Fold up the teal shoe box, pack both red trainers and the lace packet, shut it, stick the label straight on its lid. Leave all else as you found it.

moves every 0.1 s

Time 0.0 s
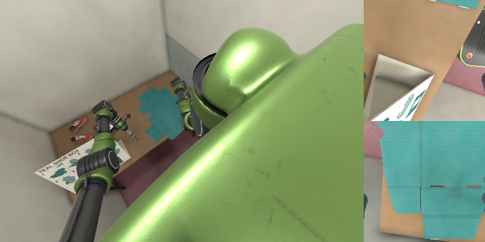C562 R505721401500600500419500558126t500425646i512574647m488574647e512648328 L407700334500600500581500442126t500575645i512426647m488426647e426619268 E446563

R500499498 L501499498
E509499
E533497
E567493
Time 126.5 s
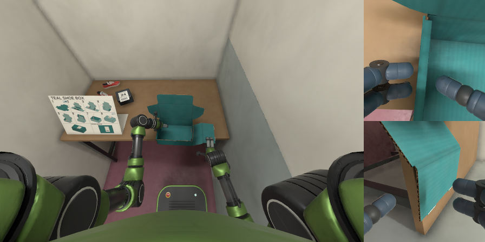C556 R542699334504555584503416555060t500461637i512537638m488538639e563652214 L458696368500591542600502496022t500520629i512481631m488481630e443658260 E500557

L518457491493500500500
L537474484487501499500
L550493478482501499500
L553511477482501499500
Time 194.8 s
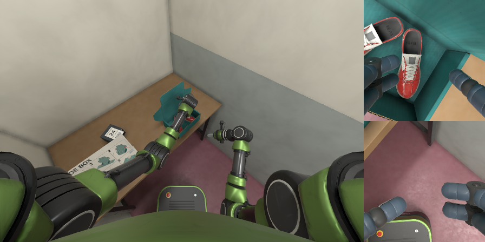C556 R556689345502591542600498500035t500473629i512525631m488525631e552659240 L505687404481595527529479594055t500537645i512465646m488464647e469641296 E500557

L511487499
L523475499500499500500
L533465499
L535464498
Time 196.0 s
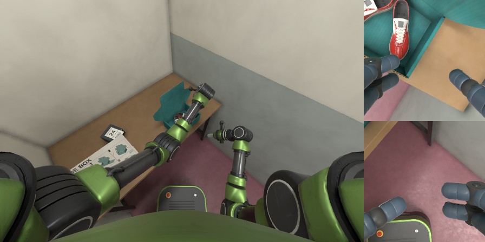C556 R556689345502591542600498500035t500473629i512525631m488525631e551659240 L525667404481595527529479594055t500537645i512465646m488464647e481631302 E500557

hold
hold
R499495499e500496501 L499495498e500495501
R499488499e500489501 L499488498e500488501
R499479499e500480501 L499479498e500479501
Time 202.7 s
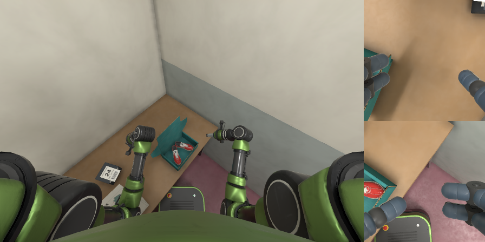C556 R556689346502591542600498500035t500473629i512525631m488525631e552659241 L431683317490599490404493529077t500548645i512453646m488453647e442658237 E500557

L428533459501459498500
L428534458502458498500
L429534457502457499500
L429534456502456500500
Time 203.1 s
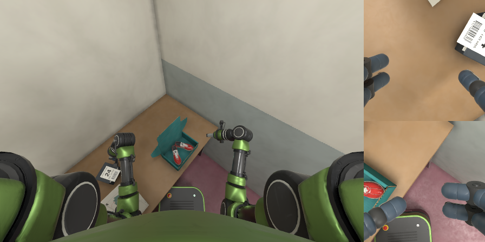C556 R556689346502591542600498500035t500473629i512525631m488525631e552659241 L409694305498599489401496485077t500548645i512453646m488453647e448657232 E500557

L431534454502455500500
L431533453503453501500
L432533451503452501500
L433532449503451502500
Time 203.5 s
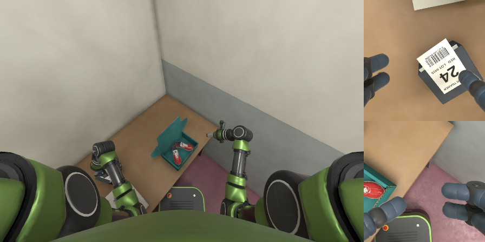C556 R556689346502591542600498500035t500473629i512525631m488525631e552659241 L388704291503600492420498440077t500548645i512453646m488453647e452658237 E500557

L435531446503450503500
L436530443502449503500
L439528441502449504500
L440527438501448504500
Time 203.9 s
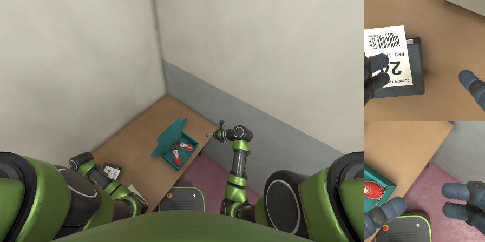C556 R556689346502591542600498500035t500473629i512525631m488525631e552659241 L369713275504600498461500408077t500548645i512453646m488453647e446659247 E500557

L442525436501448505500
L444523434500447505500
L446521432499447506500
L449520431498448505500
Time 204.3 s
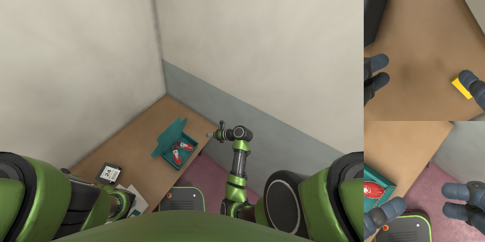C556 R556689346502591542600498500035t500473629i512525631m488525631e552659241 L352721256500600500516500401077t500548645i512453646m488453647e432658251 E500557

L452518432497450505500
L456516435497452505500
L460513439497455504500
L465511445497460504500
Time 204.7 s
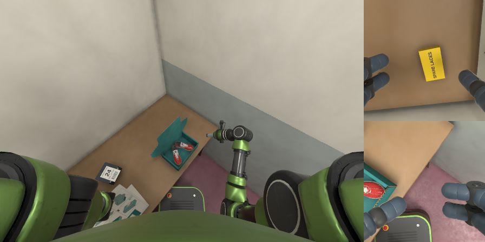C556 R556689346502591542600498500035t500473629i512525631m488525631e553659241 L337727237496600497563500423077t500548645i512453646m488453647e413654249 E500557

L476506460497472502500
L487503476498484502500
L496500490
hold
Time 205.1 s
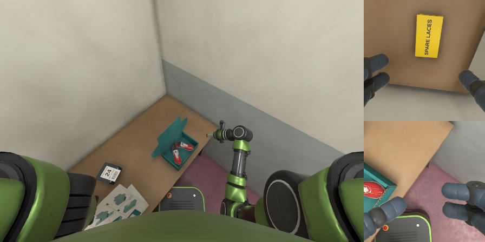C556 R556689346502591542600498500035t500473629i512525631m488525631e553659241 L331729227495600493580500440077t500548645i512453646m488453647e403649246 E500557

hold
L501499500500500500500
L501501500t500495500i500505500m500504500
L501511500t500494500i500506500m500505500
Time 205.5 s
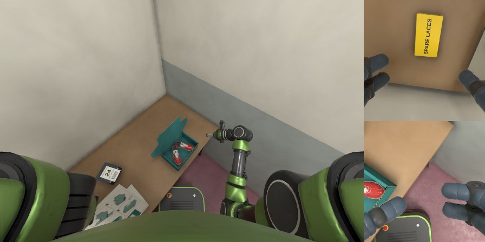C556 R556689346502591542600498500035t500473629i512525631m488525631e552659241 L331729226495600493581500441076t500547645i512454646m488453647e402649246 E500557

L503523500m500505500
L504532499500501500500t500495500i500505500m500505500
L504535500t500495500i500505500m500505500
L503535500t500495500i500505500m500505500
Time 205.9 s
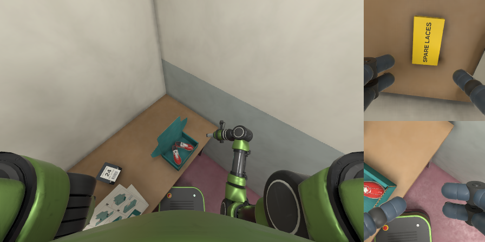C556 R556689346502591542600498500035t500473629i512525631m488525631e553659241 L331737227495600493580500440063t500540645i512460646m488460647e399648246 E500557

L502533500t500495500i500505500m500505500
L501528499t500495500i500505500m500505500
L501522499t500495500i500505500m500505500
L501514499t500495500i500505500m500505500
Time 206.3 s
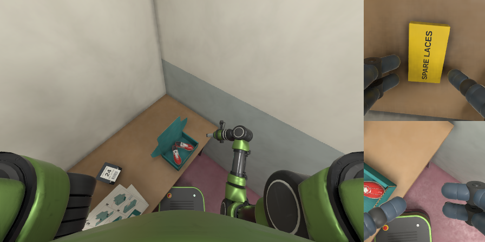C556 R556689346502591542600498500035t500473629i512525631m488525631e553659241 L331747227495600493580500440052t500534645i512466646m488465647e392643245 E500557

Lt500496500i500505500m500505500
Lt500495500i500505500m500505500
Lt500496500i500505500m500505500
Lt500496500m500505500
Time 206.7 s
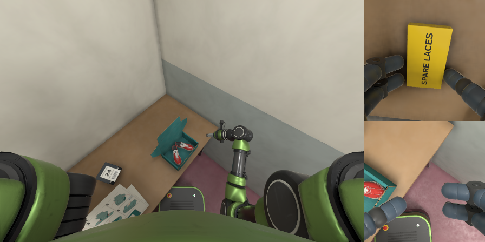C556 R556689346502591542600498500035t500473629i512525631m488525631e553659241 L331749227495600493580500440042t500529645i512470646m488471647e390642245 E500557

Lt500496500i500504500m500505500
Lt500496500i500504500m500505500
Lt500501500i500504500m500500499
Li500504500
Lt500499499i500500501m500502499
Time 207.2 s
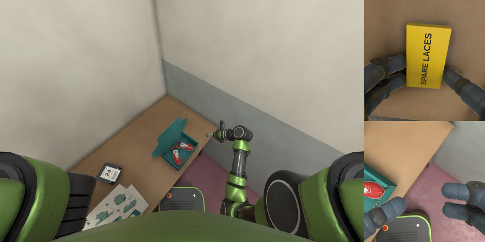C556 R556689346502591542600498500035t500473629i512525631m488525631e553659241 L331749227495600493580500440039t500529645i512473646m488473646e390642245 E500557

Lt500492498i500503499m500506499
Lt500487497i500507499m500510499
Lt500486497i500510498m500511498
Li500510498m500512497
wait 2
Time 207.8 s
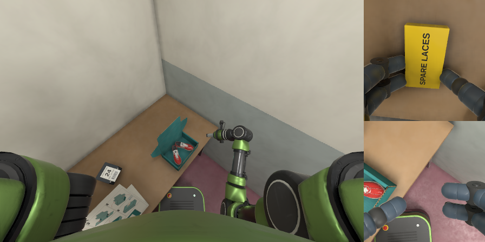C556 R556689346502591542600498500035t500473629i512525631m488525631e553659241 L331749227495600493580500440035t500525645i512473646m488474647e390642245 E500557

L502492499
L502483499
L501469499
L501458500
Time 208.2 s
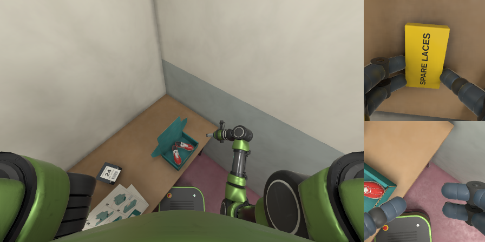C556 R556689346502591542600498500035t500473629i512525631m488525631e553659241 L332745227495600493580500440034t500525645i512473646m488474647e395645245 E500557

L502451500
L502451500
L502463500
hold
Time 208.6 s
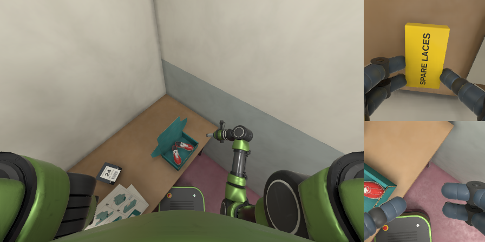C556 R556689346502591542600498500035t500473629i512525631m488525631e552659241 L331731227495600493580500440034t500525645i512473646m488474646e403650246 E500557

hold
hold
hold
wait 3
L502499499
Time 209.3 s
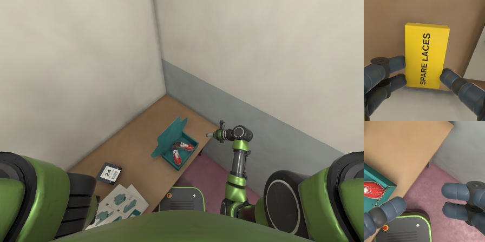C556 R556689346502591542600498500035t500473629i512525631m488525631e553659241 L332729227495600493580500440034t500525645i512473646m488474646e403650246 E500557

hold
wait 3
L505495524503499506500
L509491550505499513500
L514488572507498519500
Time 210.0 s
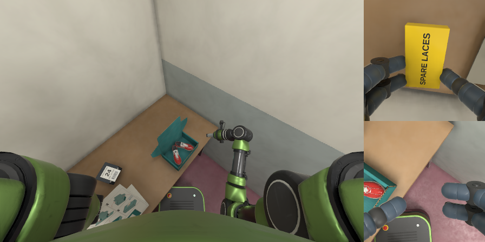C556 R556689346502591542600498500035t500473629i512525631m488525631e553659241 L333728232490599495580505441034t500525645i512473646m488474646e408652248 E500557

L518486580508497521500
L522485581509495522500
L526484581509494521500
L531484579509492521500
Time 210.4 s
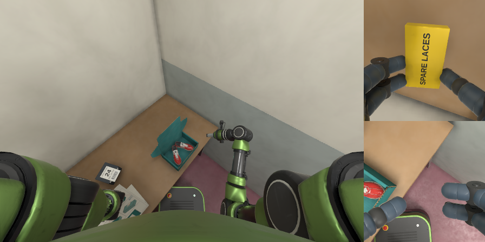C556 R556689346502591542600498500035t500473629i512525631m488525631e552659241 L337724257468595501579527445034t500525645i512473646m488474646e426657251 E500557

L537484576508489520500
L545484571507486518500
L553484566507484517500
L562484558506481514500
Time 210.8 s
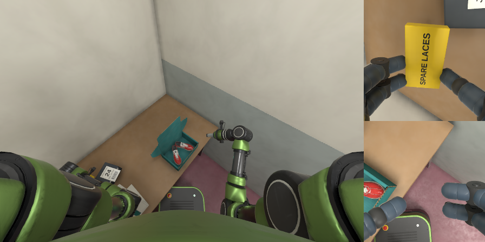C556 R556689346502591542600498500035t500473629i512525631m488525631e552659241 L349719280449586502578546458034t500525645i512473646m488474646e442659249 E500557

L569484550505479512500
L575484541504477508500
L579485532504476505500
L582486523503476502500
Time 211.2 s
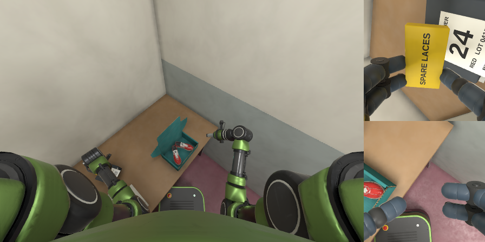C556 R556689346502591542600498500035t500473629i512525631m488525631e552659241 L371714294441580492579557478034t500525645i512473646m488474646e451659241 E500557

L583487516503476499500
L585488511503476497500
L585488507504476495500
L585488503505477494500
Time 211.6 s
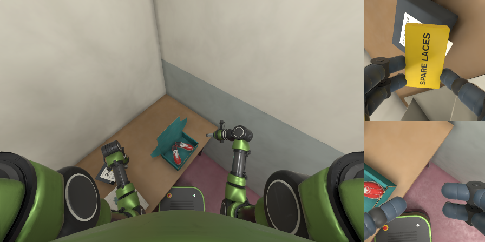C556 R556689346502591542600498500035t500473629i512525631m488525631e552659241 L396710299445581480582557501034t500525645i512473646m488474646e451657233 E500557

L585489500505478493500
L586489499506479491500
L586489499506480491500
L586489499507482490500
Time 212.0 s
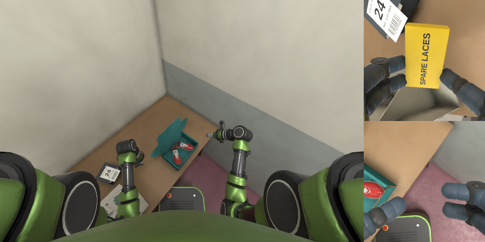C556 R556689346502591542600498500035t500473629i512525631m488525631e552659241 L423706299456586474583550523034t500525645i512473646m488474646e448656225 E500557

L585489500508484489500
L585489502509486489500
L585489504509487488500
L585488508509490488500
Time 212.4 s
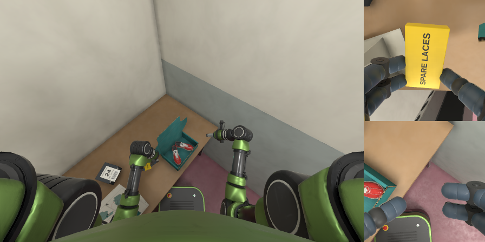C556 R556689346502591542600498500035t500473629i512525631m488525631e552659241 L449703300468592476583539540034t500525645i512473646m488474646e440655222 E500557

L584488513509493487500
L583487520509497487500
L580487527509501487500
L576487535508505487500t500489497m500513496
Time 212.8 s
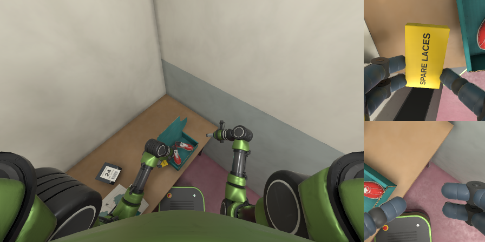C556 R556689346502591542600498500035t500473629i512525631m488525631e552659241 L474699305481597483585525547034t500525645i512473646m488474646e435657229 E500557

L571487542507509487500
L563487548505512488500
L554487552504515489500
L544488554503517491500
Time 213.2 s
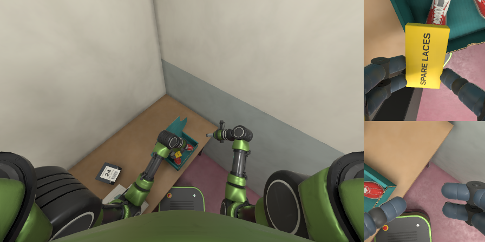C556 R556689346502591542600498500035t500473629i512525631m488525631e552659241 L495696319491599490592512538034t500525645i512473646m488474646e442659245 E500557

L535489553502517492500
L528490550501517493500
L523490547500517494500
L519491544500516495500
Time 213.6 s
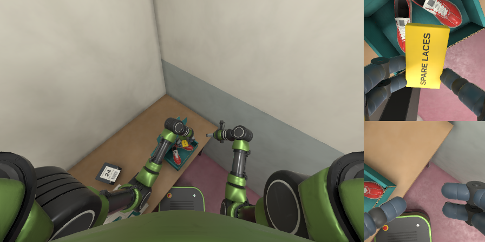C556 R556689345502591542600498500035t500473629i512525631m488525631e552659241 L505693335497600492598504520034t500525645i512473646m488474646e450658261 E500557

L516492542499515496500
L514493539499514497500
L512493535499513497500
L508494524500509498500
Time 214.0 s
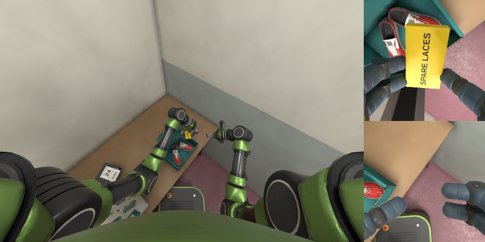C556 R556689345502591542600498500035t500473629i512525631m488525631e552659240 L510691347499600491600501505034t500525645i512473646m488474646e456654275 E500557

L504496513
hold
hold
hold
